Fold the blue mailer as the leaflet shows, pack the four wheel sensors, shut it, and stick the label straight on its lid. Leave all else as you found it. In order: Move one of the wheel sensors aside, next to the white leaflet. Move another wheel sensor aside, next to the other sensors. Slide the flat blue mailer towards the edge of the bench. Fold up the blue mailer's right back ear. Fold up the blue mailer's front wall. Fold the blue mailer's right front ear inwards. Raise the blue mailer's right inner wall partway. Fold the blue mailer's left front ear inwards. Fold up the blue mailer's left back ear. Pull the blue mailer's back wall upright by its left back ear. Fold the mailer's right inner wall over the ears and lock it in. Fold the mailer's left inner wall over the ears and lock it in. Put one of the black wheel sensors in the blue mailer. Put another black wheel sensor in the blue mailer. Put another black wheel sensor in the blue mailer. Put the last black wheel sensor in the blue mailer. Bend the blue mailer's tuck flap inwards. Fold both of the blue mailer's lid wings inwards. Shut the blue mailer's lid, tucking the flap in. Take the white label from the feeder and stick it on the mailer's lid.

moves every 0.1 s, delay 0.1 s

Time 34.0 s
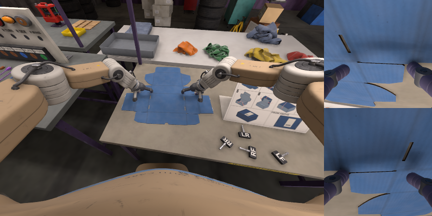C556 R545633369483589542401484495076t500453646i500546646e589547301 L470633372521587546402516513075t500546646i500454647e421551301 E500555

R495500470490502502500 L495500476489502500500
R495500470490503501500 L495500475489502500500
R495500470491503501500 L495500475489502500500
R495500469491502501500 L495500475489502500500t500501500
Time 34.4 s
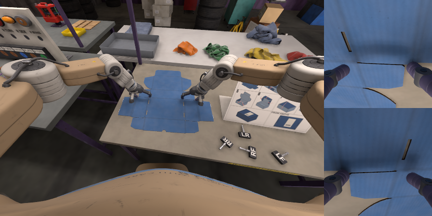C556 R543632357484594531402483501075t500454646i500546646e591545300 L468633362521592533402517514075t500546646i500454647e419548302 E500555

R496500470491502502500 L495500475489502500500
R495500471490502502500e499498501 L496500475489502500500t500502501
R495500471490502502500 L496500476489502500500
R495500472491502501500 L496501477490501501500
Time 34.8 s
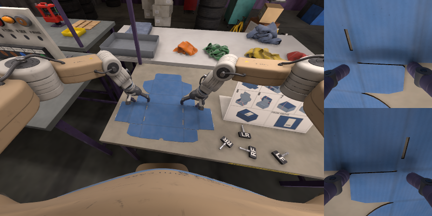C556 R541632345483597520402482506075t500454646i500546646e592544300 L466632353521596519403518515076t500547646i500454647e418546302 E500555

R496500473492502501500 L496501478491501501500t500501500
R496500474492502502500t500499500 L496501478491502500500
R496500476493502502500 L496501479491502500500
R497501477494502501500 L497501481492501500500
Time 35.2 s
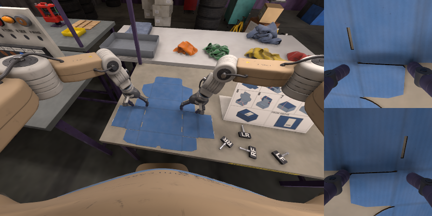C556 R540632335482598510402481510075t500454646i500546646e593544300 L465632345520598507403518515076t500547646i500454647e418546302 E500555

R497501480494502501500 L497501483493501500500t500501500
R498498483495501501500t500498500 L497499485494501500500
R500489490497501501500 L497489492e501491501
R502476497 L497476497t500501500
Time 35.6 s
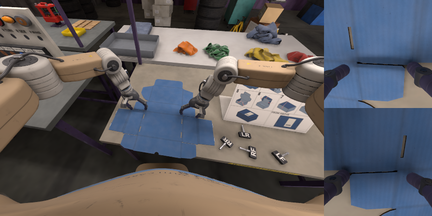C556 R539632327482598503403482513075t500454646i500546646e594545299 L464632339519598498403519515076t500547646i500454647e418545302 E500555

R501461495e505476500 L497461495e493474501
R499456489t500501500e505467499 L497456489t500499500e489466499
R499470491e502476500 L498470490
R500489496499500500500e499490501 L499489495
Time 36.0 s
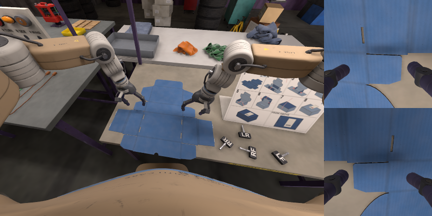C556 R539617325481598504403481514076t500453646i500546646e597536299 L463617337519598498403519515076t500547646i500454647e414535301 E500555

hold
hold
hold
hold
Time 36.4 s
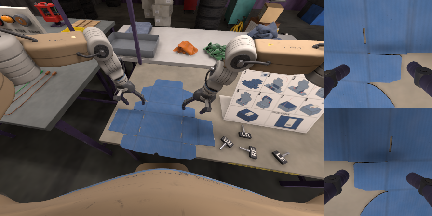C556 R539616325481598503403481514076t500453646i500546646e597533298 L463616337519598497403519514076t500547646i500454647e413532301 E500555

R499498498
L500499498
hold
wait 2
B498503495
